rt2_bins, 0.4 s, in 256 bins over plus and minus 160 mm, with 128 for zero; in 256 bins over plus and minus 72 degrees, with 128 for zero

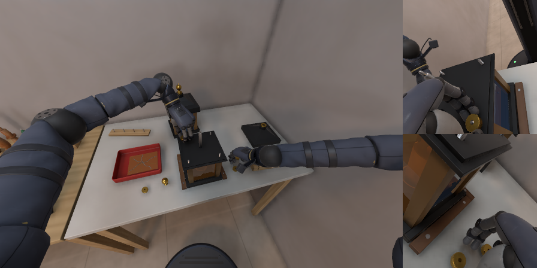R 479 -163 40, 0 0 -100, 89 45 0, 37, tips 14 21 125, 23 72 126, 6 73 125, -10 41 65, -21 39 59. L 531 77 178, 0 -1 -100, 71 70 -1, 18, tips 16 -30 124, 24 -64 125, 6 -63 125, -10 -43 57, -22 -42 52. Base. Head 0 45. Camera 132 1 592, 71 0 -71, 0 -100 0

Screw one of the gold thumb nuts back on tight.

0 128 128 128 128 128 128 158 128 128 128 128 128 128 128 128 128 128 128 128 128 128 128 128 128 128 128 127 46 247 128 124 127 128 130 127 128 130 128 128 128 127 128 128 128 128 128 128 128 128
